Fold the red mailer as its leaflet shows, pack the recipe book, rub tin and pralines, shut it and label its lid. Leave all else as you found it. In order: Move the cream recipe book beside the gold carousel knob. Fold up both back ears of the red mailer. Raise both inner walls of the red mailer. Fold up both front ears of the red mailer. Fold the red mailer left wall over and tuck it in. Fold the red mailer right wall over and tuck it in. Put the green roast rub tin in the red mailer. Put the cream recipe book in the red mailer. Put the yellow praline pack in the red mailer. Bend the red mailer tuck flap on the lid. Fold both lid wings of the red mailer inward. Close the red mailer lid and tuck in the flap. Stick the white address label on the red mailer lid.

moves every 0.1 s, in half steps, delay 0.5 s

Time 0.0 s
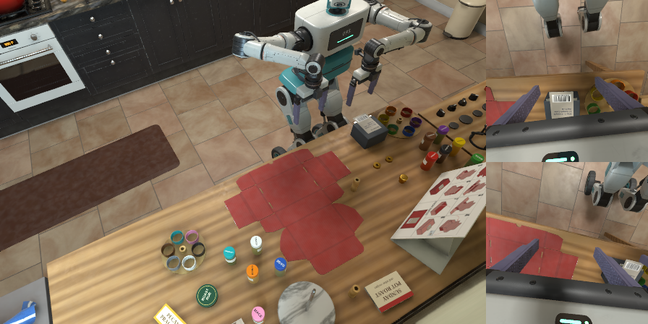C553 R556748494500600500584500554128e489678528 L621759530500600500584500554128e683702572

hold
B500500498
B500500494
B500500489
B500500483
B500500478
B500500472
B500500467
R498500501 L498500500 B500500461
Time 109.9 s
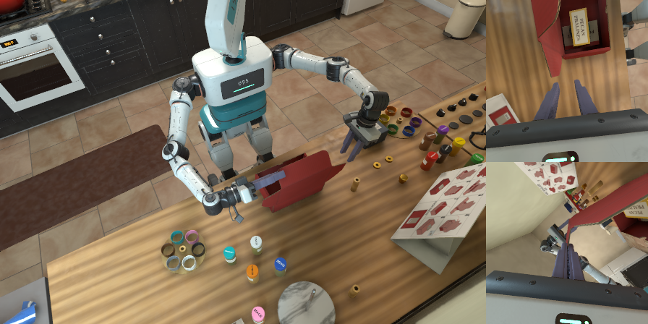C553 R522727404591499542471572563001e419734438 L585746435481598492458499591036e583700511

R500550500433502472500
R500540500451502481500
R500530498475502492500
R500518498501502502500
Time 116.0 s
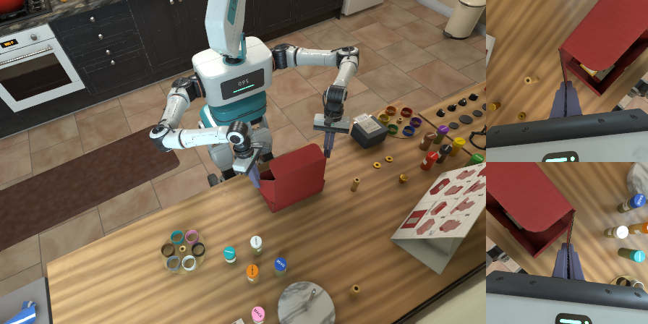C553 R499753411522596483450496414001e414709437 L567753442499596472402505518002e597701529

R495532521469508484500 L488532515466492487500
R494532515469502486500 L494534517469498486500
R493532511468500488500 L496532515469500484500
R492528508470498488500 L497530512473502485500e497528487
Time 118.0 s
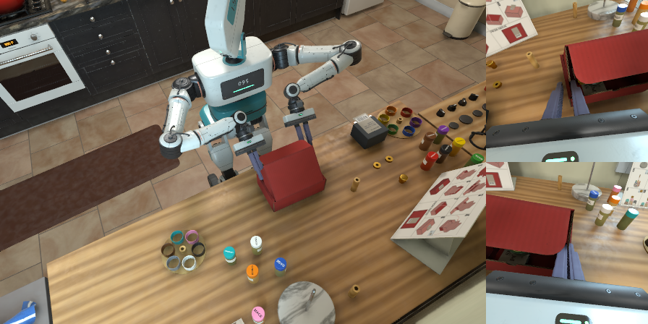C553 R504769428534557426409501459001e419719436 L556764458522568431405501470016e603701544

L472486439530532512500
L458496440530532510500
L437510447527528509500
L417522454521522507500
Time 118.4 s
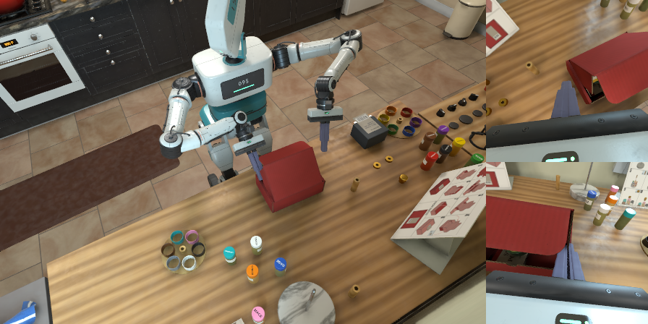C553 R503769427533557425409500459001e419719436 L568754448498586449400495496000e603696550

L410528458512514503500
R500500498500500498514 L411526461
L441522481
R500500502 L476520504
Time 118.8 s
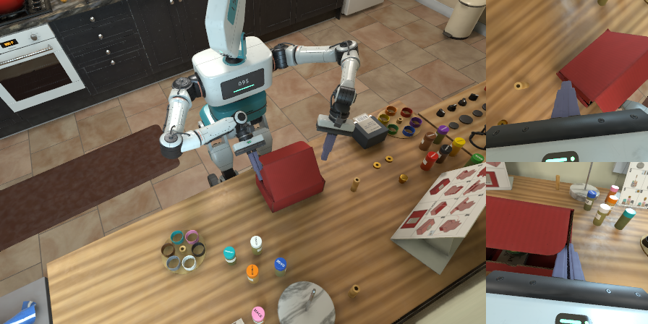C553 R503769427533557425409500460001e419719436 L563750435479595475403484519000e592695524

R490492524e502496499 L498512510
R475484549502498500500e510476502
R457474549512494519500e497436505
R437466537524490543500e469420509 L501504502
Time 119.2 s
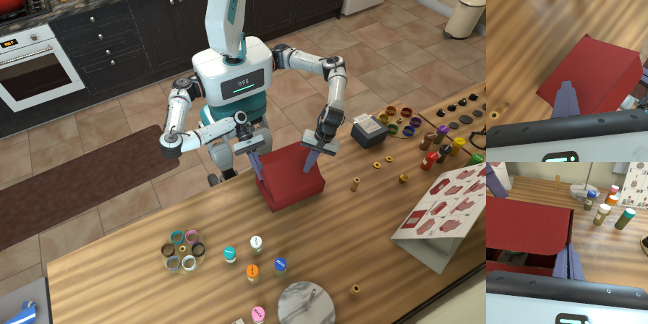C553 R503769427533557425409500459001e419719436 L543755426474596489407478528000e577698506

R448450542533482550484e465422514 L501506504
R479434559539474543500 L500510508
R520440565547464526500 L499512510
R562464557553456503500 L499512510
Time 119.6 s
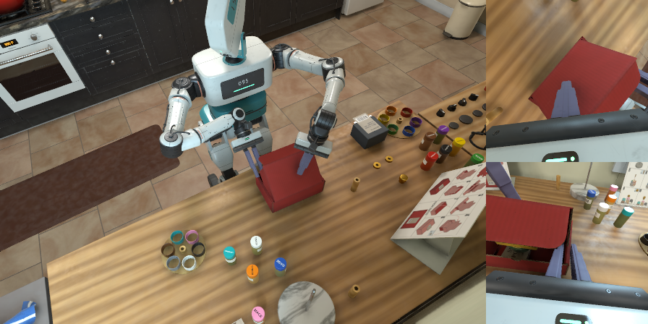C553 R500767433534557426409501459015e419716436 L540758426474596487407478528000e578698507

R584486544551458488500 L498512508
R585500532541466486500 L499514506e503496505
R572504525525478490500 L500512506
R555506518510490494500
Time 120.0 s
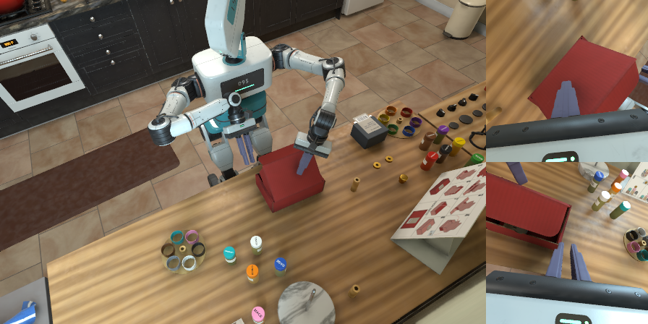C553 R491757443521580444418483446015e414700439 L539758427474596487407478528000e578698507

R536504511
R515502504
hold
L502504500
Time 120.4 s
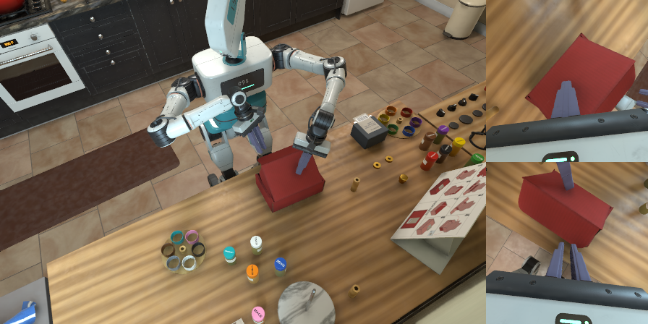C553 R506752453533593484438509422005e415704438 L539760428474596487407478528000e579698508

hold
hold
hold
R500500498
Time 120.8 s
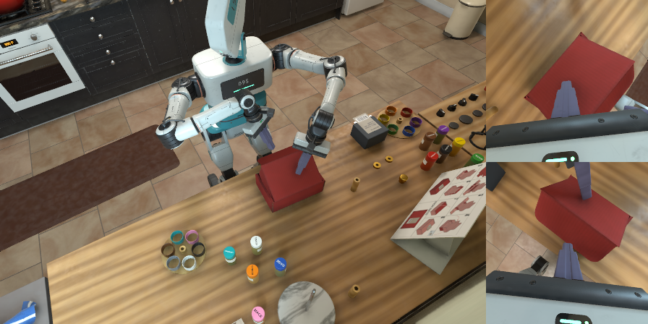C553 R514753456536593490442513420000e421706437 L539760429473596487407478528000e580698509

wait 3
R506518493500502500500 L504506501500502500500
R512536486 L504508501
R512540485502502500500
R511532482 L504508499
R512524476
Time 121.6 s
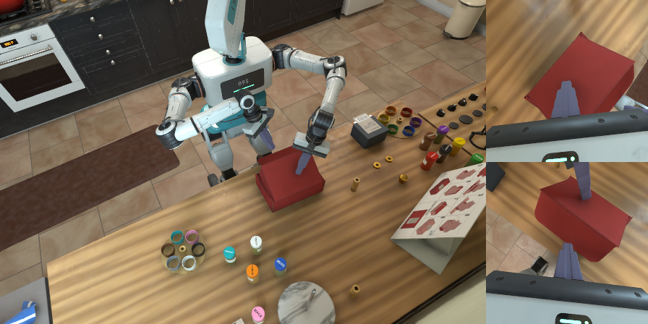C553 R514753456536593489442514420000e421706437 L539760429474596488407478528000e579698508

R513522472 L504508501
R511518474
R509514480 L503510503
R505518489 L503514505
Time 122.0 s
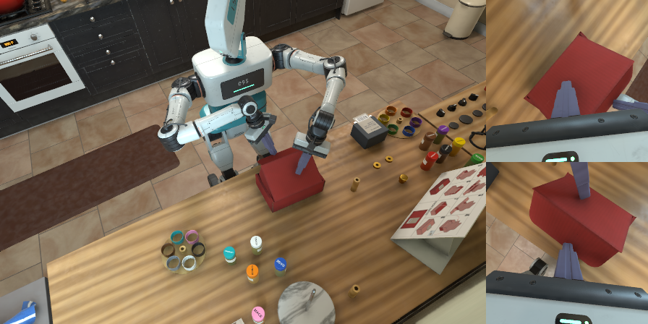C553 R516760453536593490441514421000e422709437 L539761429473596488407477529000e580698508

R500524498 L500520508
R499526504 L500524508
R495520505 L500524508
R478500513 L500524506
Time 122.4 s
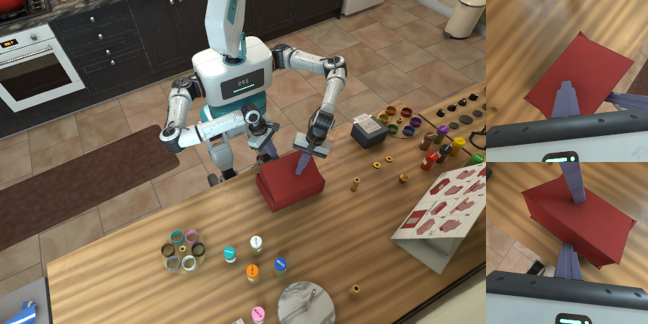C553 R519764448536593490441514421000e422712436 L539761429473595488407477529000e580699508

R463480517502500499500 L502524507
R469460500516502494500 L502524507
R484448475532502488500 L503524505
R492462450541500484500 L503528505
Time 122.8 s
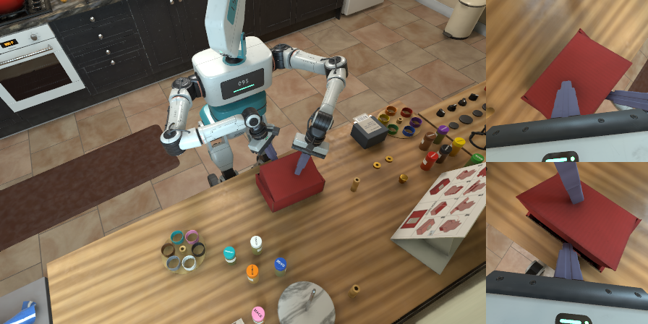C553 R518769448536593490441514421000e422715436 L538764430473595488407477529000e581699509

R496486435542502482500 L503528505
R498510429542502482500 L503528503
R499526432541502484500 L504526501
R501534432539502483500 L504522501
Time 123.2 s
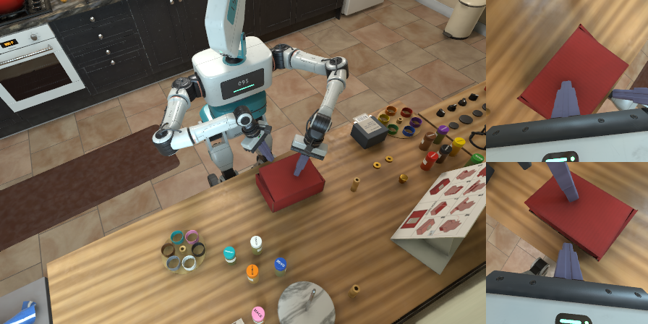C553 R512763449539592497440523423000e415714436 L538767431473595488407478529000e582701510

R501534438535502484500 L506512501
R500536461521502491500 L513486505
R502538486507502498500 L526458513502500499540
R502530499 L547452543500500500540
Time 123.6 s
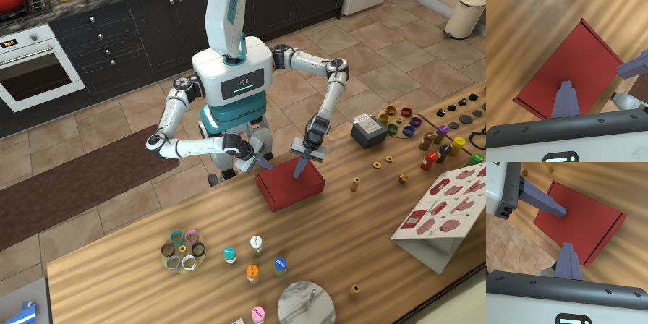C553 R511761435551582525445554436000e407722438 L537772432473596488407478529000e583703510

R500520500498500500500 L568470573500500500540
L577482586500500500540
L577484586500502500530e555492592
L577484586
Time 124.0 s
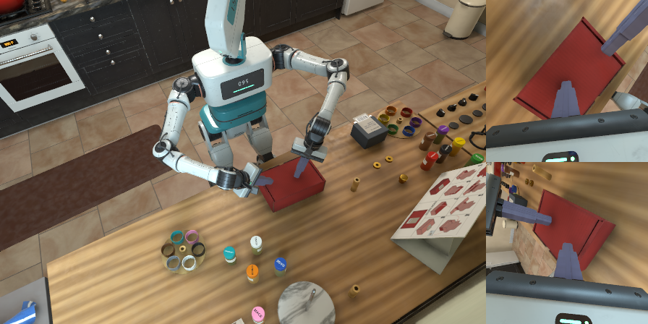C553 R511769424558570541450571450000e410731438 L539771433473596488407478529000e583703511

L577484588
L577484588500502498500
L579484586495504495500
L579484586484514483500
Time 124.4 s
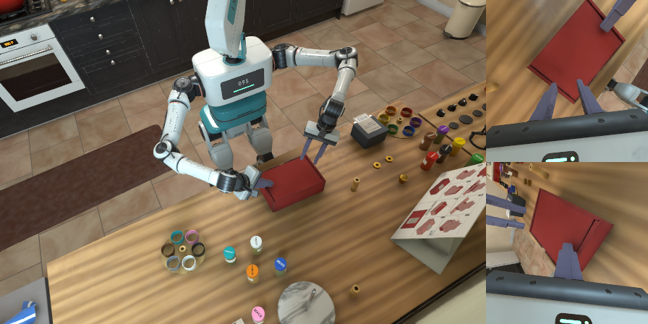C553 R511772424559570541451571450000e410733438 L553764448474596487407478529056e594700525

L577484588472524472500
R500506500 L577484588467528467500
L577484586467528467500
L577486586467528467500
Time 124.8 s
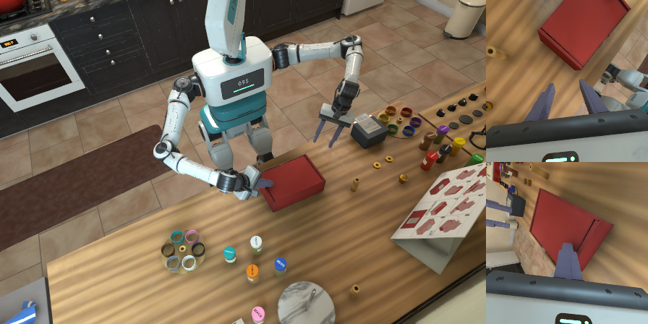C553 R511772424559570541451571450000e410733438 L570760467474596486407479531057e604701547

L577490586467528469500
L577496586467526469500e425596631
L577504586467526467500e409604613
L575512585467528467500e395600595
